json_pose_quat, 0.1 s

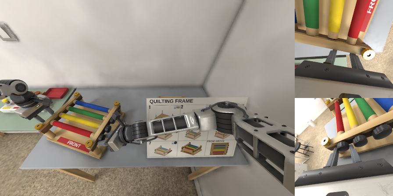R 321 196 97, 9 83 -56, 92 -28 -28, 35. L 430 516 104, 0 0 -100, -96 29 0, 40. Base. Head 0 45. Camera 121 0 564, 71 0 -71, 0 -100 0
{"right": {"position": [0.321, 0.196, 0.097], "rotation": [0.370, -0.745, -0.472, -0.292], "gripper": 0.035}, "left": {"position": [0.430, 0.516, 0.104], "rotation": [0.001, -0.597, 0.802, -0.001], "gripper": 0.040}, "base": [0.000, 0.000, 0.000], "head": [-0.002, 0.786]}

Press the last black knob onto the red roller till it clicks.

{"right": {"position": [0.321, 0.197, 0.097], "gripper": 0.050}, "left": {"position": [0.431, 0.515, 0.104]}}
